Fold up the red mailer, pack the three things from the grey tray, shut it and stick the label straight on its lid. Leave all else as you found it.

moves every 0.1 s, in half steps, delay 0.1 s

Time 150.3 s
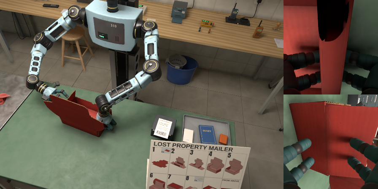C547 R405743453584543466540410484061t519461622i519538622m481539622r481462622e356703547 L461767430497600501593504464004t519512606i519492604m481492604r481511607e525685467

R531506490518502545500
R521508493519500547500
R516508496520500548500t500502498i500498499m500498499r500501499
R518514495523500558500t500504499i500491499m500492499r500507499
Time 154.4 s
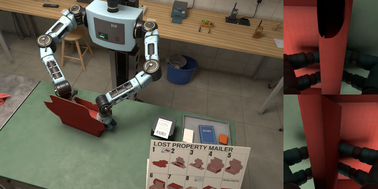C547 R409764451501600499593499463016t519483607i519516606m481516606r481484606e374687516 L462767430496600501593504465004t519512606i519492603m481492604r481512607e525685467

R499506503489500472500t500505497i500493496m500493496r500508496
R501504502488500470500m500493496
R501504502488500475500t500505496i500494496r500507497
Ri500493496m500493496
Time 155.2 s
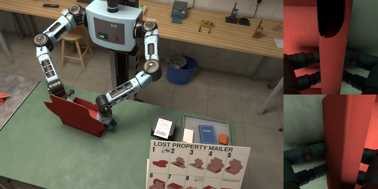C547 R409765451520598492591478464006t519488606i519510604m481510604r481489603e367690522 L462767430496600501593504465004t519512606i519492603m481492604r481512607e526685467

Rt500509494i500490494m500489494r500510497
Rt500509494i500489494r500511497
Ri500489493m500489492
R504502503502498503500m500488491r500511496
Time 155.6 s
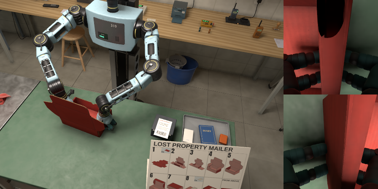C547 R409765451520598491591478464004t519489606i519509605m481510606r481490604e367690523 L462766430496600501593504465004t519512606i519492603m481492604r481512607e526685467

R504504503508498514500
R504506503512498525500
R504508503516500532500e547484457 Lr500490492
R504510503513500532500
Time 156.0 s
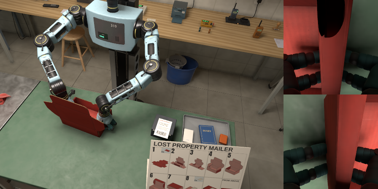C547 R408765451512599495592487464003t519489606i519509605m481509605r481490604e369689521 L462767430496600501593504465004t519512606i519492603m481492604r481512607e526685467

R503510501512500525500
R503510501508500518500
Lm500508491
Rt500509493i500491494m500490493r500511494 L498500501
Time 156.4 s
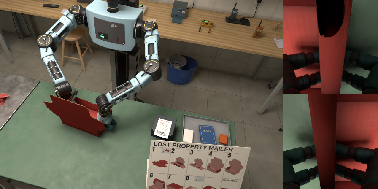C547 R408765451498600500593502463003t519489606i519508604m481508604r481489605e375687516 L462766430496600501593504465004t519512606i519492603m481492604r481512607e525685467

hold
hold
R502510503500498496500t500508493i500492496m500492495r500510495
R499512503499498494500t500506495i500496499m500495498r500506498
R499518503t500504497i500498501m500498500r500504500
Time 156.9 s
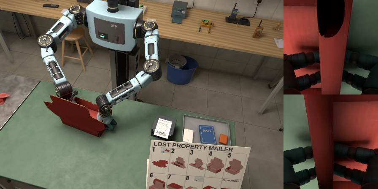C547 R408765451497600500593503463003t519489606i519508604m481508604r481489605e375687515 L462767430496600501594504465004t519512606i519492603m481492604r481512607e525686467

R499522503502500495500t500503498i500500502m500499501r500502502
R500524504t500501501i500499501r500502500
Rt500500501i500499500m500499501
R500514504500500500500i500499500m500500501r500501499
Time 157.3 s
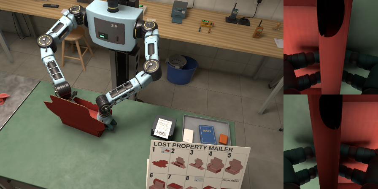C547 R408767451500600500593500464005t519489605i519510606m481510605r481489607e374688516 L462767430496600501594504465004t519512606i519492603m481492603r481512607e525686467

Ri500500501
R499514503t500500501m500500501r500501500
hold
R499508503i500501500 L498496501t500496498
R501496502m500501500r500500501 L498490501
R493486504 L490482506
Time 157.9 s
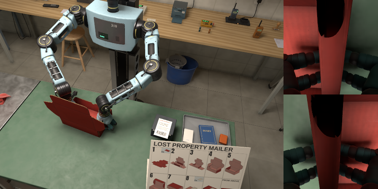C547 R408767451500600500593500464007t519488607i519511607m481511607r481488606e374688516 L462767430496600501593504465004t519512606i519492603m481492604r481512607e525686467

R476478507500496500500t500502500i500498500m500498500r500502500 L476474514500496500500
R460474511500494500500 L463474523500494500500t500496497
R454476512500492500500 L457478529500492500500
R460484511500494500500t500502499r500503499 L464486525500494500500
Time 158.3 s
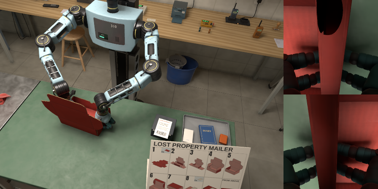C547 R405764451500600500594500465006t519488608i519511607m481511607r481488608e371686517 L459764431497600501594504466004t519513606i519492603m481492604r481512607e525684466

Rr500503498 L477492515
R490496503500498500500 L491496508
hold
hold
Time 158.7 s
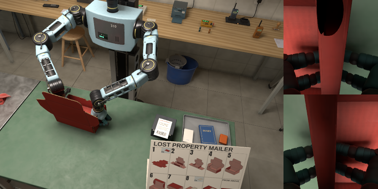C547 R399762453500600500595500468006t519488608i519511607m481511607r481488608e368686520 L454762434497600501595503469004t519513606i519492603m481492603r481512607e522684466

hold
Lm500508492 B501504502
B503515506
B507530513
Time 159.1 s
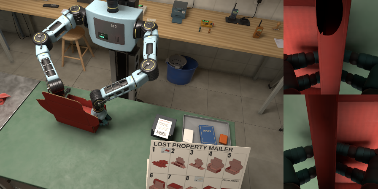C547 R399762453500600500595500468006t519488608i519511607m481511607r481488608e369686519 L454762434497600501595503469004t519513606i519492603m481492604r481512607e522684466

B510544519
B512553523
B512556523
B511552522
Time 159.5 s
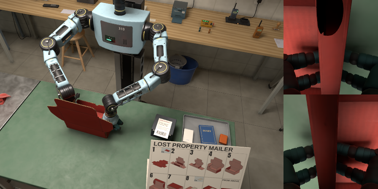C547 R419763440500600500596500473006t519488608i519511607m481511608r481488608e386686506 L475762424497600501596503474004t519513606i519492603m481492604r481512607e541684460

B509543518
B506529513
B503513506
hold
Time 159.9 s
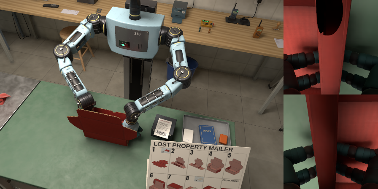C547 R443762428499600500597501478006t519488608i519511607m481511608r481488608e404685492 L500762415496600501598504479004t519513606i519492603m481492604r481512607e563684455

hold
hold
hold
hold
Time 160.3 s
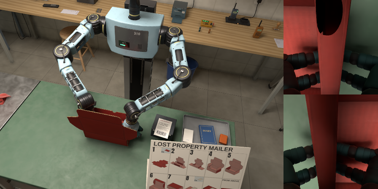C547 R442762428500600500598500478006t519488608i519511607m481511608r481488608e405685492 L499762416497600501598503479004t519513606i519492603m481492604r481512607e563684454

hold
hold
hold
R499510503t500505496i500495497m500495497r500508494 L499510503r500490491
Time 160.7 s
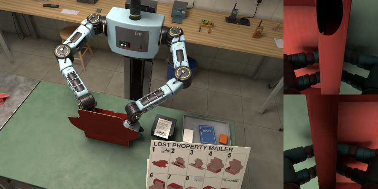C547 R443762428500600500598500478006t519488608i519511607m481511608r481488608e405686491 L500762415497600501598504479004t519513606i519492603m481492604r481512607e564684454

R501520502t500509493i500489493m500489492r500513489 L501520502
R501526502t500511491i500485489m500485488r500516485 L501526502
R502520504t500508494i500489492m500489492r500512490 L501520502t500497498i500506494m500506494r500492494
R502506504t500502499i500497498m500497498r500504498 L501506502t500499499i500502498m500502498r500497498
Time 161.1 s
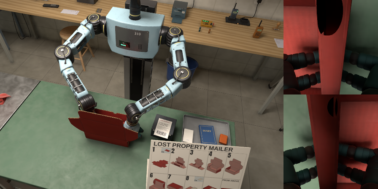C547 R443765428500600500598500478003t519490607i519509607m481509607r481490607e406687491 L500765415496600501598504479004t519513606i519492603m481492604r481512607e563686455

R501492502t500499500i500502500m500502500r500499500 L502492504t500501500i500499500m500499500r500501500
R501470502t500497500i500504500m500504500r500497500 L502468504t500503500i500497500m500497500r500503500
R501444502t500499500i500501500m500501500r500499500 L501444502t500501500i500499500m500499500r500501500
R501410502t500498500i500502500m500502500r500498500 L502410504t500502500i500498500m500498500r500502500
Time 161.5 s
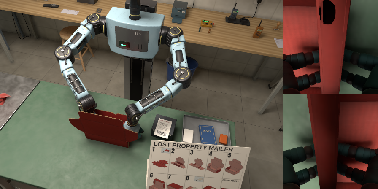C547 R443765428500600500598500478008t519488608i519512607m481512608r481488608e406687491 L500764415496600501598504479008t519514606i519490604m481490604r481514607e563686455

R498384505500498500500t500494500i500506500m500506500r500494500 L506382504t500505500i500493501m500493501r500506500
R492370517496492500500t500485504i500515505m500515505r500485505e461440517 L520368511t500516509i500481510m500482510r500518508e535438496
R481368532490482498500t500478512i500521511m500521511r500480511 L543372514502498499500t500511509i500487509m500488509r500510507
R469378555483468496500i500518511m500518511r500482511 L578400514501496497500t500512508i500484510m500485510r500513508
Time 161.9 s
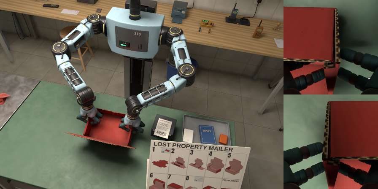C547 R443749428500600499598500479021t519481609i519518608m481518609r481481609e402680493 L501748416496600501598504479022t519522609i519483607m481483607r481521609e568678454

R457388573478456494500t500489506i500513507m500513507r500487507 L610434511t500506503i500492504m500492504r500505503
R451394584473448494500 L632464508501494497500t500512511i500483516m500483516r500515515
R449400588473446494500 L642482506501494497500t500510510i500490509m500489509r500510508
R454410581474450496500i500502501 L646492504501494497500t500513511i500486512m500485512r500514511e600490550
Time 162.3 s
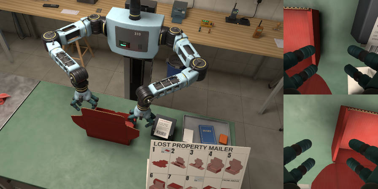C547 R437729438504599487600496500057t519463620i519536619m481536619r481464619e387672505 L515735418497600500598503481052t519535620i519467619m481467619r481534619e582672458

R460426569479458496500 L648498504501494497500t500506506i500493506m500493506r500507506
R473450544487472499500 L648500504501494497500t500507504i500491505m500491505r500508505
R486474523 L648500504501492497500t500502501i500496502m500496502r500504502
R497492508500494500500 L648502504501492497500t500504500i500495501m500495501r500505501
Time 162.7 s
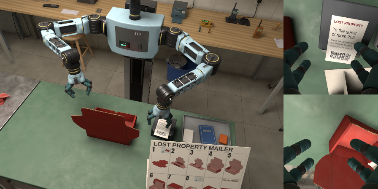C547 R430716449511596475597495525060t519462620i519538620m481537620r481462620e377669523 L539734418497600500599503484078t518548631i519453630m481453630r481547630e599671467

L649502501501492497500t500505500i500495500m500495500r500505500
R501500502 L648500504501494497500t500504500r500504500
L646500504500494496500t500504500i500496500m500496500r500504500
L647500506500494496500
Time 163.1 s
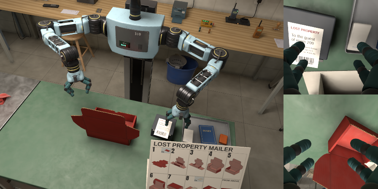C547 R430715450512596476596495528060t519462620i519538620m481537620r481462620e377669524 L563734419498600500599502488089t518553631i519448631m481447631r481552631e611671479

L644506505500494496500t500503500i500496500m500496500r500504500
L643516503499494498500
L637530504499494498500
L622538504499494498500
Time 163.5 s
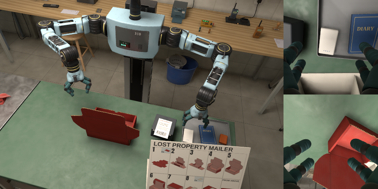C547 R430715450512596476596495528060t519462620i519538620m481537620r481462620e377669524 L587735420499600500600501491097t518556631i519444631m481443631r481556631e617671490

L600538505498494496500
L563528503
L532514504
hold
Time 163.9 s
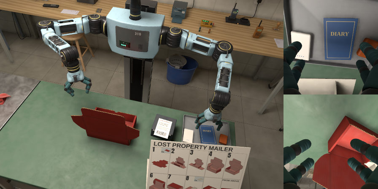C547 R430715450512596476596495528060t519462620i519538620m481537620r481462620e377669524 L604741420499600500600501495098t518557631i519443631m481443631r481557631e620672494

hold
hold
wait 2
R497500503
hold
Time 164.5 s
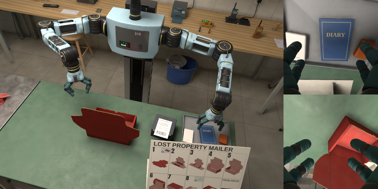C547 R430715450512596476596495528060t519462620i519538620m481537620r481462620e377669524 L606742420500600500600500495098t518557631i519443631m481443631r481557631e620672495

hold
R497498503
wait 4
Lt500502500i500499500m500499500r500501500
Lt500505500i500496500m500496500r500504500
Lt500507500i500493500m500493500r500507500
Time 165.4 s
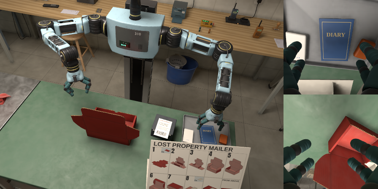C547 R429715450512596476596495528060t519462620i519538620m481537620r481462620e377669524 L606742420500600500600500495098t518557631i519443631m481442631r481557631e620672495

Lt500507500i500493500m500493500r500507500
Li500495500m500495500r500505500
hold
hold
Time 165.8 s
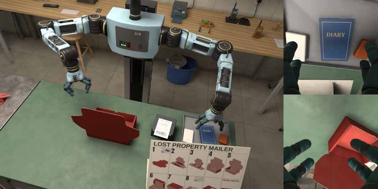C547 R429715450512596476596495528060t519462620i519538620m481537620r481462620e377669524 L606742420500600500600500495112t518566631i519434631m481434631r481566631e620672495

hold
L507524510t500495500i500505500m500505500r500495500
L515550520
L518574523t500495500i500505500m500505500r500495500
L516580521t500496500i500504500m500504500r500496500
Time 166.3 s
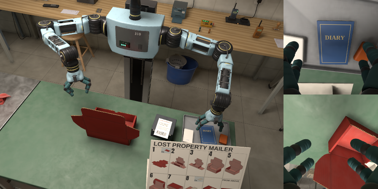C547 R429715450512596476596495528060t519462620i519538620m481537620r481462620e377669524 L607746422500600500600500495107t518562631i519438631m481438631r481562631e620672495

L508574514t500493501i500510502m500510502r500489502
L504564509t500496500i500504500m500504500r500496500
L503542503500500500500t500496499i500503499m500503499r500496499
L503522503t500497499i500502499m500501499r500498499
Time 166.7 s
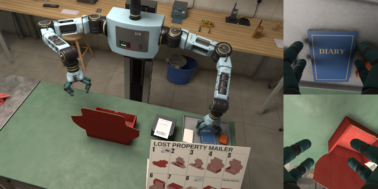C547 R429715450512596476596495528060t519462620i519538620m481537620r481462620e377669524 L609759424500600500600500495094t518555632i519445632m481445632r481554632e620674494

R499500503 Lt500496500i500503500m500503500r500497500
L502500504t500496501i500505501m500505501r500494501
Lt500487501i500519501m500519501r500480501
Lt500495500i500509500m500509500r500496500
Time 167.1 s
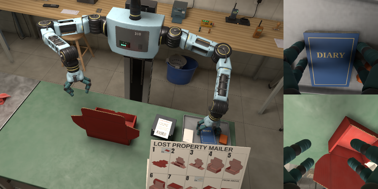C547 R429715450512596476596495528060t519462620i519538620m481537620r481462620e377669524 L609760424500600500600500495085t518550631i519449632m481449632r481550632e619675494

Lt500500499i500499500m500499500
Lt500489500i500516500m500516500r500482500
Lt500477499i500533497m500533497r500464496
Lt500471497i500545492m500544492r500455491
Lm500544492r500457491
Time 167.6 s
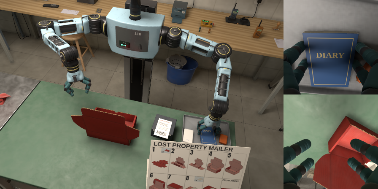C547 R429715450512596476596495528060t519462620i519538620m481537620r481462620e377669524 L609761424500600500600500495078t518546631i519452632m481451632r481546632e619675494

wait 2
L490456502500504500500
L477416503500508500500
L451390504500518500500
L425392504500526500500
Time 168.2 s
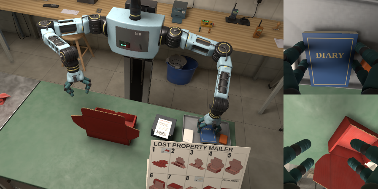C547 R429715450512596476596495528060t519462620i519538620m481537620r481462620e377669524 L607753424500600500600500492078t518546631i519452632m481452632r481546632e620674495

L404404505500534500500
L389418505500538500500e492490477
L378436505500542500500e487490464
L370454506500546500500e479492452
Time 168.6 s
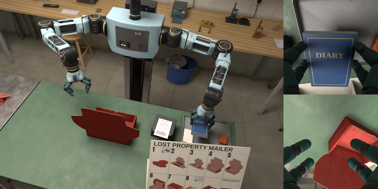C547 R429715450512596476596495528060t519462620i519538620m481537620r481462620e377669524 L592738424500600500597500474078t518546631i519452632m481451632r481546632e620672496

L365474506500548500500e473496442
L363486507500550500500e463498435
L362494508501550502500e456498430
L362496508501550502500
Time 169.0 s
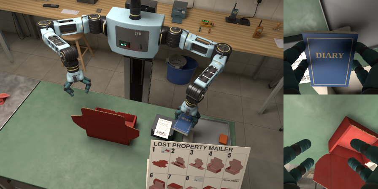C547 R429715450512596476596495528060t519462620i519538620m481537620r481462620e377669524 L570734424501600500586499449078t518546631i519452632m481451632r481546632e616671487

L362498508501550502500
L361498506500550500500
L361498506500548500500
L361498506499548503500
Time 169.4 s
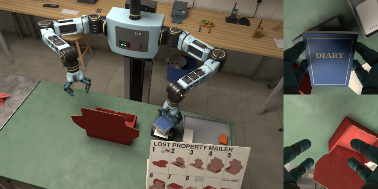C547 R429715450512596476596495528060t519462620i519538620m481537620r481462620e377669524 L548734424501600500568499427078t518546631i519452632m481451632r481546632e607671475

L363498507499548503500e412500433
L363498507499550503500e406500438
L363498507501550502500e399498443
L362498508499550503500e390500447
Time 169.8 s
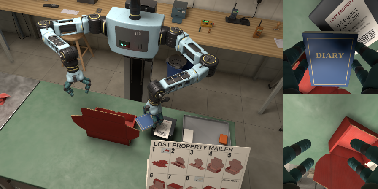C547 R429715450512596476596495528060t519462620i519538620m481537620r481462620e377669524 L525734425501600500546500411078t518546631i519452632m481451632r481546632e593671463

Re500498500 L362500508499548503500
L362500508498548501500
L363500505498548501500
L363502507498550501500
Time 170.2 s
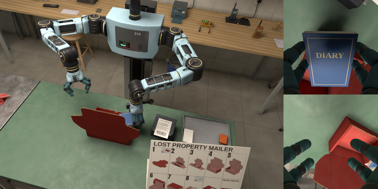C547 R429715450512596476596495528060t519462620i519538620m481537620r481462620e377668524 L502734425501600501519500402078t518546631i519452632m481451632r481546632e575671455

L365506506499550503500
L367510505499548503500
L380512504499544503500
L399512504499536503500
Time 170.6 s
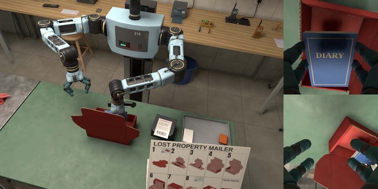C547 R429715450512596476596495528060t519462620i519538620m481537620r481462620e377668524 L480735425501600501491501400078t518546631i519452632m481452632r481546632e553673453

L436508504497524503500
hold
L494500501
L503498501498500501500
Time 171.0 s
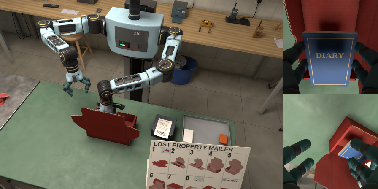C547 R429715450512596476596495528060t519462620i519538620m481537620r481462620e377668524 L469737426500600500478500402078t518546631i519452632m481451632r481546632e540675455

hold
hold
L498530501
L498564501
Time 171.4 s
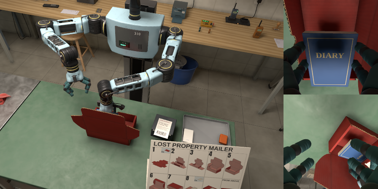C547 R429715450512596476596495528060t519462620i519538620m481537620r481462620e377668525 L469737425500600500478500402078t518546631i519452632m481451632r481546632e540674455

L499592503e481540511
L502598504
L503588503
L503574501
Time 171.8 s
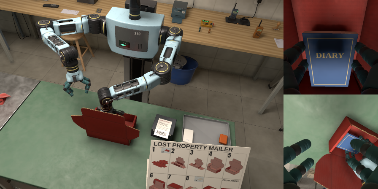C547 R429715450512596476596495528060t519462620i519538620m481537620r481462620e377668524 L468751425501600500478500402078t518546631i519452632m481451632r481546632e537680456

L503552501
L503534503t500479499i500534496m500534497r500468496
L503516503t500493500i500512500m500512500r500489500
Lt500501500i500499500m500499500r500501500
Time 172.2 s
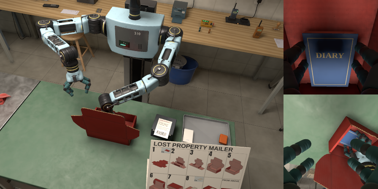C547 R429715450512596476596495528060t519462620i519538620m481537620r481462620e377668525 L468760425501600500478500402079t518546631i519451632m481451632r481546632e535685458

Lt500503500i500497500m500497500r500503500
Lt500505500i500495500m500495500r500505500
Lt500508500i500493500m500493500r500507500
Lt500506500i500495500m500495500
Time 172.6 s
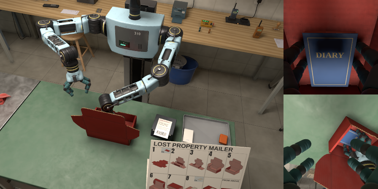C547 R429715450512596476596495528060t519462620i519538620m481537620r481462620e377668525 L468761426500600500478500402088t518551631i519447632m481447632r481550632e535686458

L503498501t500503500i500499499m500499499
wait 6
L505500502
hold
hold
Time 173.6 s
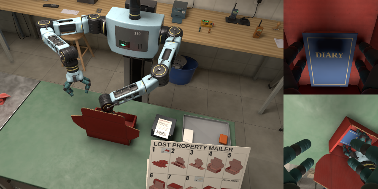C547 R429715450512596476596495528060t519462620i519538620m481537620r481462620e377668524 L468761426500600500478500402094t518555631i519445631m481445631r481555632e535686458

hold
hold
L503454501
L505410502
L520376500e534438477
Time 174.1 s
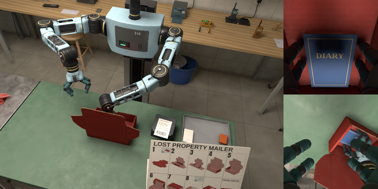C547 R429715450512596476596495528060t519462620i519538620m481537620r481462620e377668525 L469760426500600500478500402094t518555631i519445631m481445631r481555632e536685458

L541378500e551436476
L576410495502502499500
L608446493
L633480490502502499500
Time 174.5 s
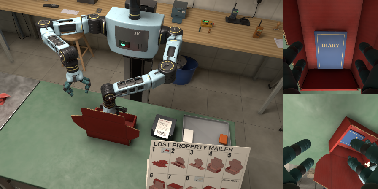C547 R429715450512596476596495528060t519462620i519538620m481537620r481462620e377668525 L473741425500600499478499402094t518555631i519445631m481445631r481555632e545675454

L643494488502502499500t500499500i500502500m500501500
L646502489502504499500t500495501i500508501m500508501r500495501e626496509
L644502490t500498500i500501500m500502500r500498499e621490517
L643504488r500499499
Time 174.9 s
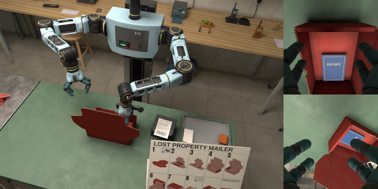C547 R429715450512596476596495528060t519462620i519538620m481537620r481462620e377668525 L495739423500600499477499403090t518554631i519447631m481447631r481554632e566674453

L644504490502502499500
L643504488502502499500
L644504490
L644506490501504497500e592496552
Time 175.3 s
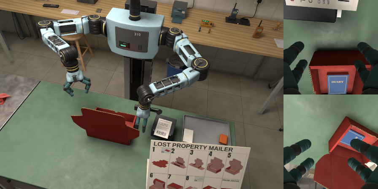C547 R429715450512596476596495528060t519462620i519538620m481537620r481462620e377669525 L518739422499600499475499403090t518553631i519447631m481447631r481553631e585673459

L644504490t500498500i500502500m500502500r500498500e585494555
L643504488t500495501i500508501m500508501r500492501e577490556
L641504489502502499500t500499500i500502500m500501500r500499500
L641504489
